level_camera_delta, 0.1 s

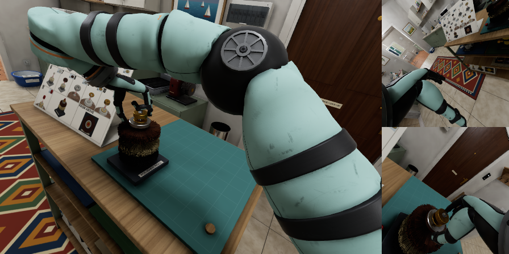R -100 201 384, 15 98 9, 84 -18 51, 33, tips 12 8 104, 13 70 106, 5 37 62. L -366 139 -110, 0 100 0, 53 0 -85, 81, tips 13 10 103, 18 -89 104, 3 -90 105. Base. Head -33 14. Camera 1238, 8 48 87, 99 -17 0

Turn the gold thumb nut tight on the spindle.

R495503483505492492501t500500500i500500500m500500500 L500500500 B500500500
